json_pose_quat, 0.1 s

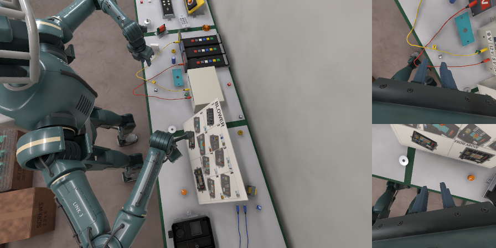R 378 -281 214, 12 6 -99, 33 -95 -1, 28. L 391 195 204, 11 10 -99, 67 -74 0, 28. Base. Camera 359 -443 948, 14 32 -94, 94 -33 3
{"right": {"position": [0.378, -0.281, 0.214], "rotation": [0.018, -0.984, -0.164, -0.065], "gripper": 0.028}, "left": {"position": [0.391, 0.195, 0.204], "rotation": [0.026, -0.931, -0.358, -0.068], "gripper": 0.028}, "base": [0.000, 0.000, 0.000]}

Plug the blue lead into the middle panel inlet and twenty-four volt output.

{"right": {"position": [0.379, -0.281, 0.214]}, "base": [-0.009, -0.033, 0.032]}
